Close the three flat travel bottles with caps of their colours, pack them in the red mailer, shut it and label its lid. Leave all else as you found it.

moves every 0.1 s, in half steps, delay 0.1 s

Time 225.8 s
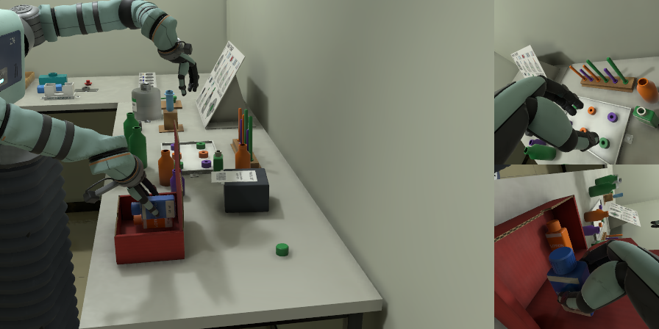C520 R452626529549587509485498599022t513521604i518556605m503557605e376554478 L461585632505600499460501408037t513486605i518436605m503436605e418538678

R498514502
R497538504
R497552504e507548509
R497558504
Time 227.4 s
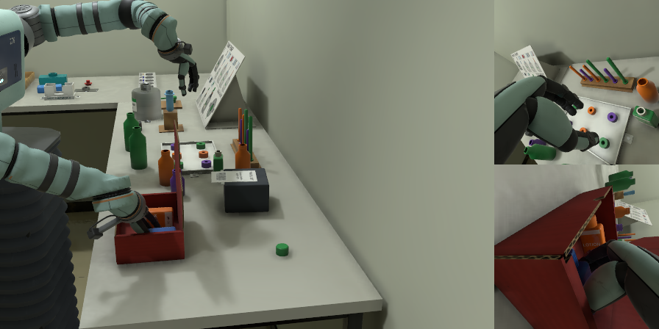C520 R452646529549587509485498599032t511516605i517561605m503562605e377570481 L461585632505600499460501408037t513486605i518436605m503436605e418539678

Rt501500500
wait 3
Rm501500500
hold
hold
R498474502
R498450502
R498438502
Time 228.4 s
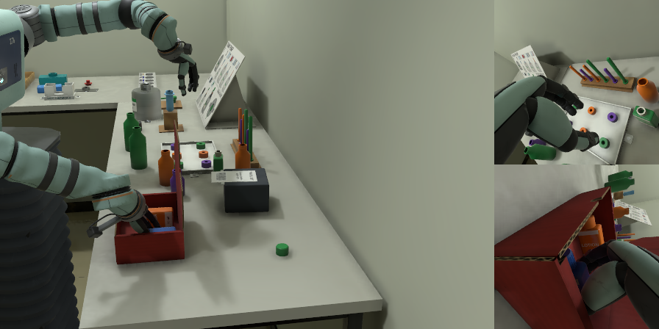C520 R452642529549587509485498599033t512516605i517562605m504562605e376567480 L461585632505600499460501408037t513486605i518436605m503436605e418539678

R498434502t501498500i500503500m500503500 Lt499502500i500497500m501498500
R495430511500504502500t501496500i500505500m500504500 L496494502500498498500t499504500i500495500m501495500
R495424523499508504500t500496500 L496488502500496498500
R493418541499514508500m500502500e512436500 L496478502500490498500m500497500
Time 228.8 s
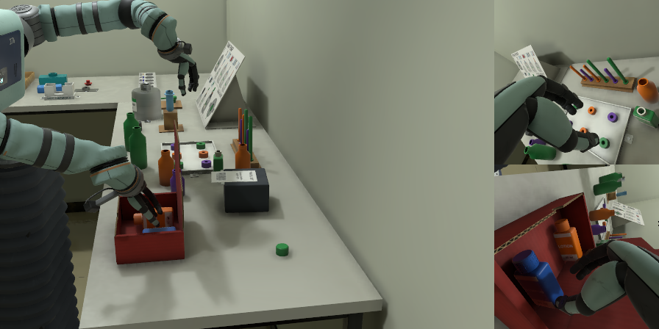C520 R451630530549587508487498599037t513515605i517564605m504564605e375560478 L461585632505600499461501408040t513487605i518434605m504434605e418538678

R489410558499522510500 L498472502498486496500t500501500
R486406566500524512500 L498468502497486494500
R487408568502524512500 L496468502498486496500
R487408568502526512500 L496468502498484496500
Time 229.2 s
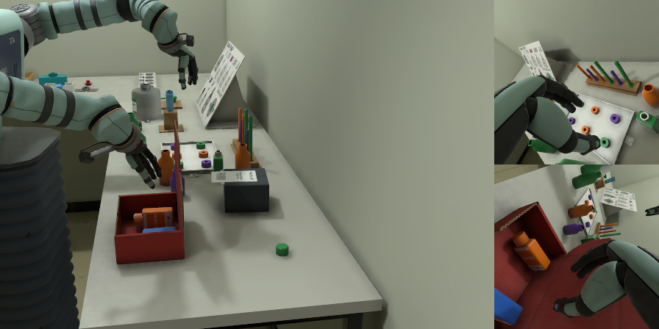C520 R449611541543590500501499600042t513512605i517566605m504566605e377544478 L461580632508600499469501405045t512490605i518432605m504431605e417532676

R487406568502526514500 L496468502499484494500
R487406568504526514500 L496466501499486494500
R486410566504526512500 L496468501499486496500
R488414564504526512500 L496470502499486496500
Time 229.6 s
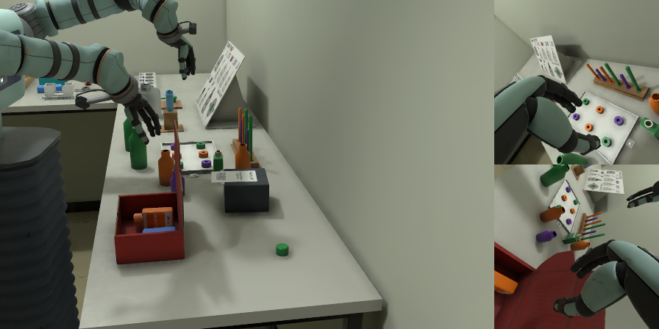C520 R446589557533594493523499597042t513512605i517567605m504566605e383531484 L461572632512599499482501402045t512490605i518432605m504431605e415523673

R489420558504522512500 L496472502499486496500
R490440546503516508500e522464527 L498478502499490496500
R492460531502512504500 L498484502500494498500
R494478515502506502500
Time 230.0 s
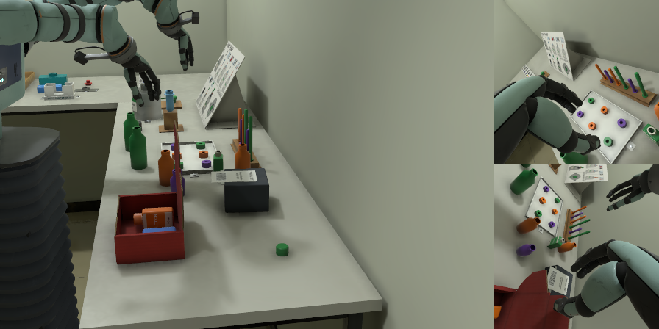C520 R444574568526596490538499593042t513512605i517567605m504566605e387523489 L461568632515599500491501400045t512490605i518432605m504431605e414518671

hold
R498496502
hold
hold
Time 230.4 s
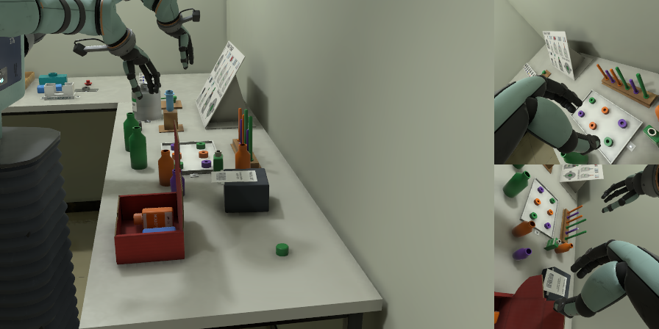C520 R444572569525596491539499592042t513512605i517567605m504566605e387523490 L461567632515599500492501400045t512490605i518432605m504431605e414518671

hold
hold
R496498502 L496498502
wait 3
B501495501
B503486503
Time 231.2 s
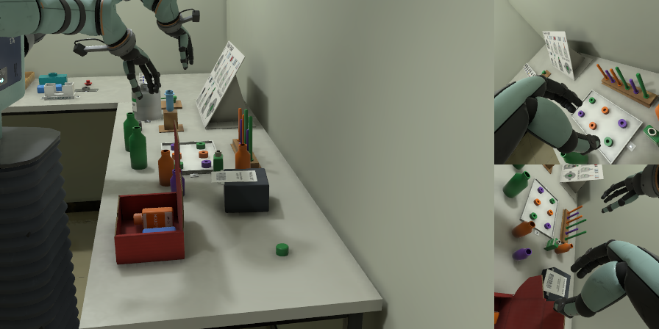C520 R444572569525596491539499592042t513512605i517567605m504566605e387523490 L461567632515599500491501400045t512490605i518432605m504431605e414518671

B505477504
B507468506
B508460507
B510452508
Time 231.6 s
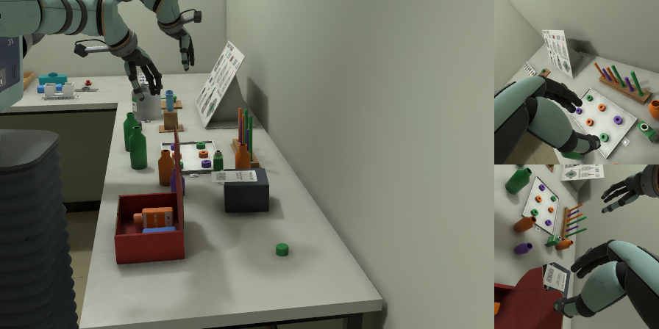C520 R446572563525596490538499593042t513512605i517567605m504566605e391523481 L463567625515599500493501400045t512490605i518432605m504431605e415518662

B511446510
B513442511
B513438511
B514436512
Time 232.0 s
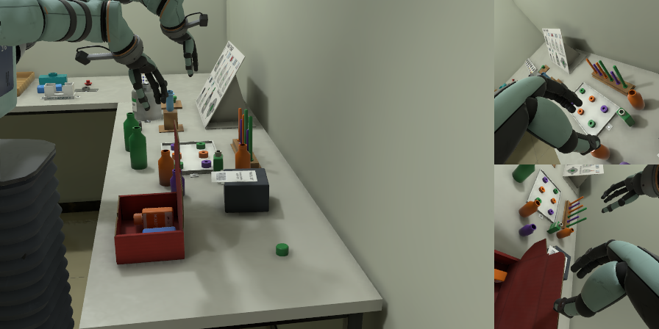C520 R453572539525596492535499594042t513512605i517567605m504566605e402523453 L468567602515599501496501400045t512490605i518432605m504431605e420518635

B514435512
B514436512
B513438511
B513441510
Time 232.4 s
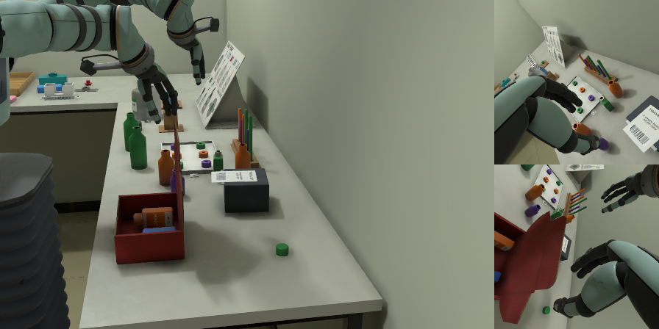C520 R462573514526596493531499595042t513512605i517567605m504566605e414523427 L474567578514599501500502400045t512490605i518432605m504431605e425518610

B512446510
B510452509
B508460507
B507468506
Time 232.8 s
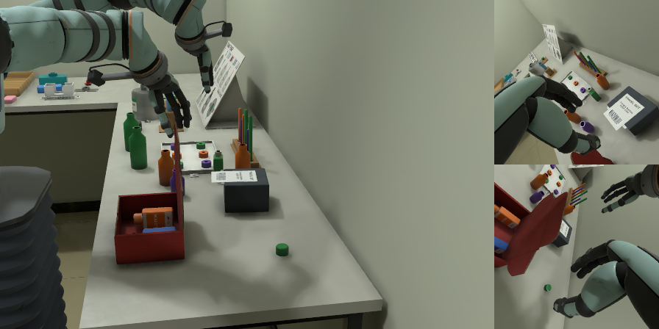C520 R469573496526596494529499596042t513512605i517567605m504566605e422523412 L480567560514599502502502400045t512490605i518432605m504431605e428518595

B505476505
B503486503
hold
hold
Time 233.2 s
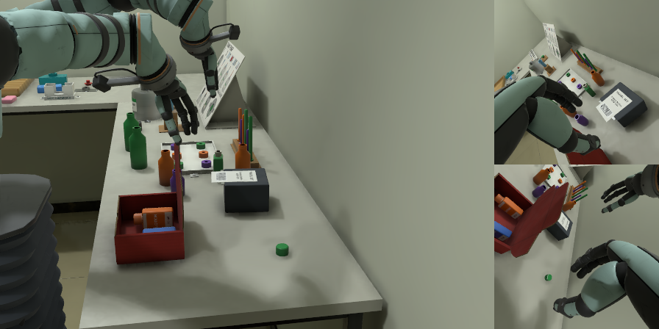C520 R473573487526596494527499596042t513512605i517567605m504566605e427523402 L483567551514599502504502400045t512490605i518432605m504431605e431518586

hold
hold
hold
hold
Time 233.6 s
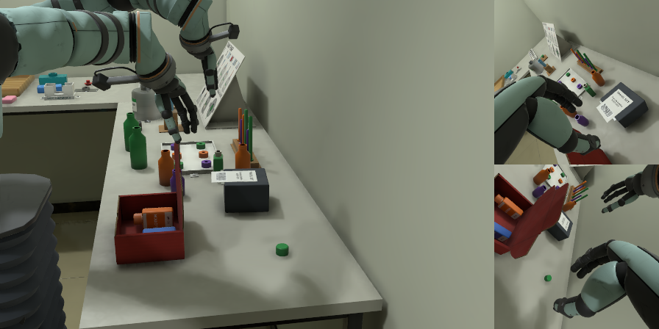C520 R473572489526596494527499596042t513512605i517567605m504566605e427523402 L482567553515599502504501400045t512490605i518432605m504431605e431518585

hold
hold
hold
R497498504 L497500504
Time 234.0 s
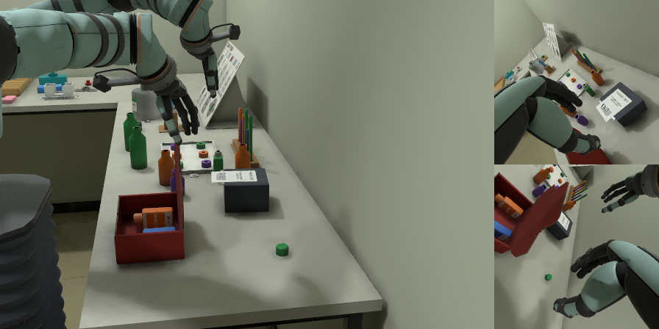C520 R473573488526596494527499596042t513512605i517567605m504566605e427523402 L483567552514599502504501400045t512490605i518432605m504431605e431518585

R498510502e508526499 L498510502e504510498
R500526500e516554496 L500526500e506520497
R502542500500500502500e518570496 L502542500500500502500e510532499
R502550500e518574496 L502550502e512538500
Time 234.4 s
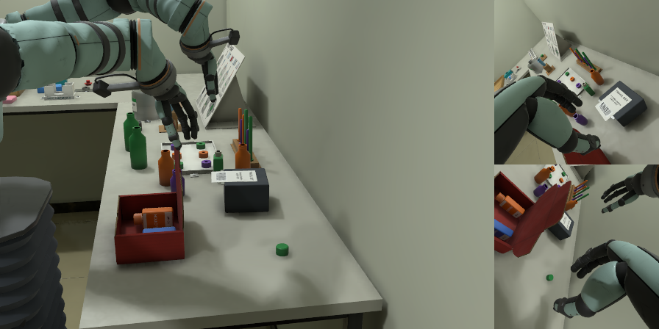C520 R473577488526596494527499596042t513512605i517567605m504566605e429532401 L483572552514599502504501400045t512490605i518432605m504431605e432522585

R500550502e518574496 L498550502e513542504
R496544502e516566496 L496542502e511538505
R494540503e516564496 L494538503e511536505
R494536501e516564498 L494536501e510536503
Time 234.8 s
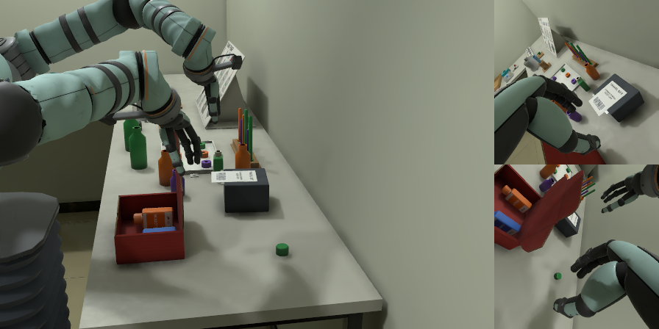C520 R474589488525597494527499596042t513512605i517567605m504566605e433548399 L483584552514599502504501400045t512490605i518432605m504431605e435530586

R496530501e516560498 L496530501e510532503
R496518501e514550498 L496518501e506522501
R494502501500500498500e510532501 L494502501500500498500e500508500
hold
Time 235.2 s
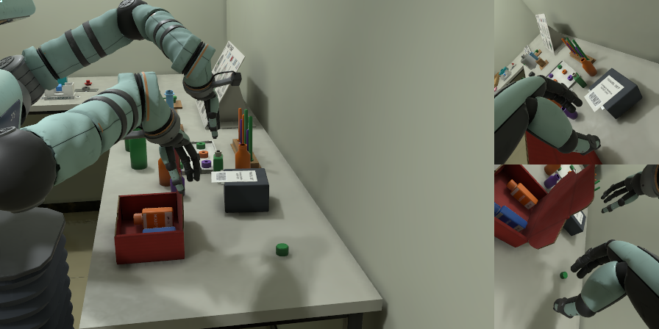C520 R473595488525597494527499596042t513512605i517567605m504566605e434557399 L483590552514599502504501400045t512490605i518432605m504431605e436534587

L494494503
hold
hold
R516512514500506502500 L501512522500488498500
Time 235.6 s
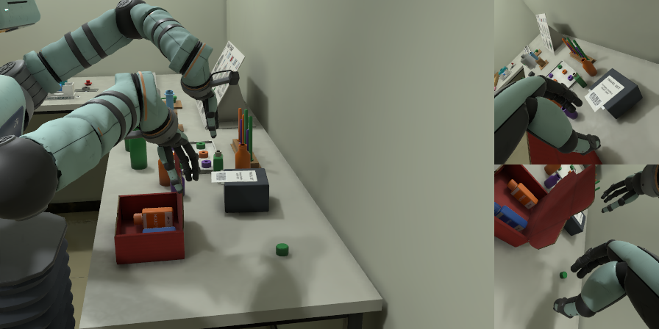C520 R473595488526596494527499596042t513512605i517567605m504566605e435558398 L482589552515599502504501400045t512490605i518432605m504431605e435534587

R534526528501512506500 L500524548501476494500
R550538542503516508500 L501538572501466490500
R561546551503522508500 L502548591502456486500
R568550556503526510500 L501550599504450485500
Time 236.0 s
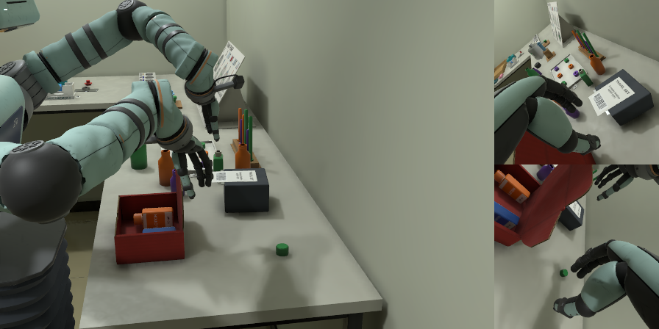C520 R480600493521597493535499594042t513512605i517567605m504566605e442562404 L483595561519598505520501402045t512490605i518432605m504431605e434536592

R570552558505526509500 L499552599506450487500
R572554555505526509500 L501552599508450487500
R571554553505526507500 L501552599510448487500
R567554554507524507500 L499550599512444486500
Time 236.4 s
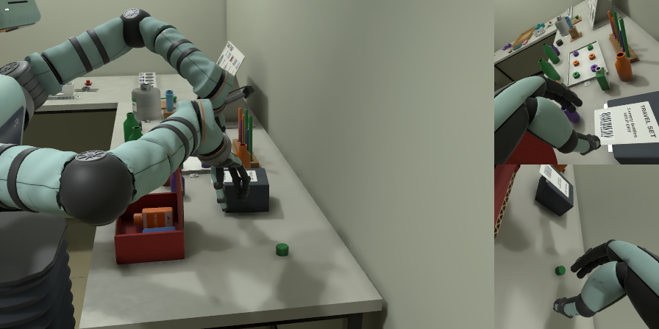C520 R495612505511599493552500585042t513512605i517567605m504566605e453570419 L484607584525595518556501417045t513490605i518432605m504431605e434541601

R563550552507524507500 L497548599515442488500
R558548547507522505500 L493546600517436488500
R552544542506520503500 L491542600519432488500
R545538537506518503500 L490536594519434492500
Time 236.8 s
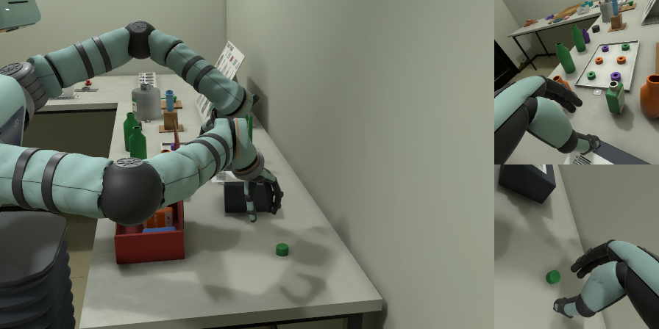C520 R511626518503600496568501573042t513512605i517567605m504566605e459580439 L483620610518589542591501457045t513490605i518432605m504431605e435551605

R539532533506514503500 L489530584519438493500e521564491
R527524525504512501500 L490522564516452496500e517564492
R516514516502508500500 L491514541512470498500e513554492
R507506505 L492506519506484499500e509534491
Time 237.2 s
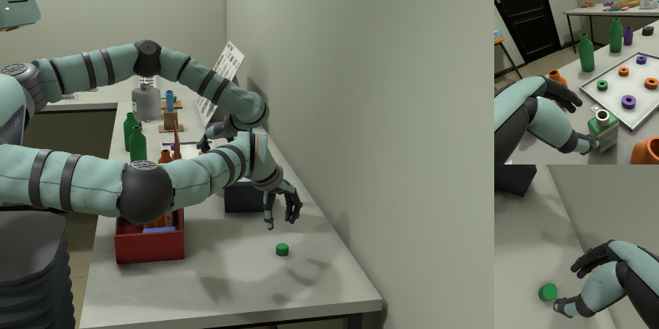C520 R519633525499600499575501566042t513512605i517567605m504566605e460583449 L481626628500582557600500499045t513490605i518432605m504431605e438563604

L497498504502496500500
hold
hold
hold
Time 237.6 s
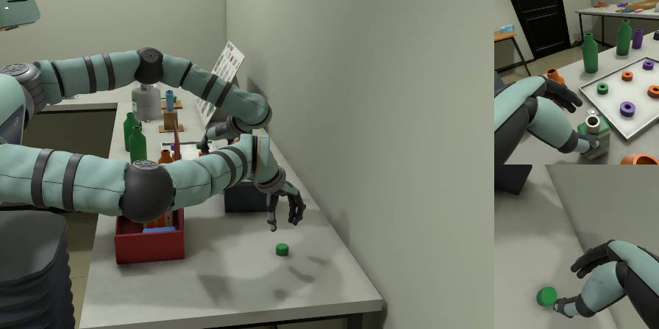C520 R520633525500600499576501565042t513512605i517567605m504566605e460583449 L480627630498581558600500503045t513490605i518432605m504431605e438564604

hold
R498496498 L498498496
R499496496 L497498494
hold
hold
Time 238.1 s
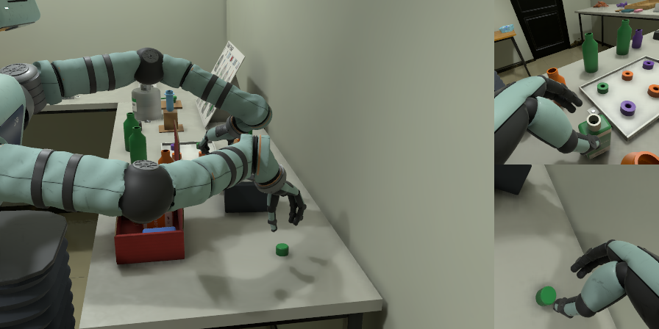C520 R520633525500600499576501565042t513512605i517567605m504566605e460583449 L481627629498581558600500503045t513490605i518432605m504431605e438564604

hold
R496510499502514500500 L494508503500498500500
R496522497502526500500 L495520507
R496528497500524500500 L495526509500498500500
R496530499500520498500 L495526509
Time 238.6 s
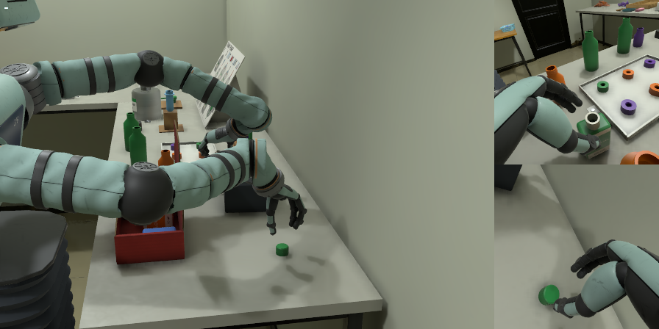C520 R520636525500600500582500558042t513512605i517567605m504566605e460584449 L480630630498581558600501504045t513490605i518432605m504431605e439566604

R496532499500512498500 L495528509e502542500
R496530499500504500500 L495528509
R498528498 L495526509
R498524498 L495520507
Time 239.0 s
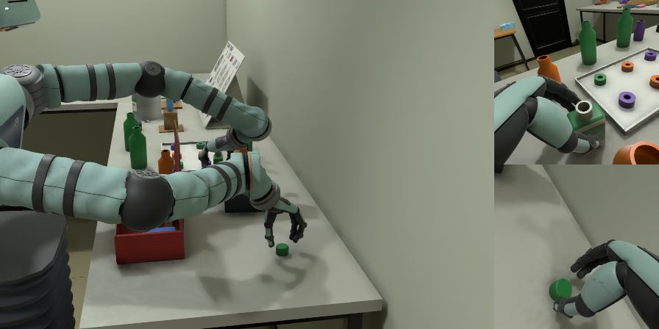C520 R520644525500600500587500549042t513512605i517567605m504566605e459589451 L480637633497581558600501504045t513490605i518432605m504431605e439574604

R496512499 L496510502
L496500499
hold
Rt500504500i500497500m500497500 Lt500497500i500503500m500503500
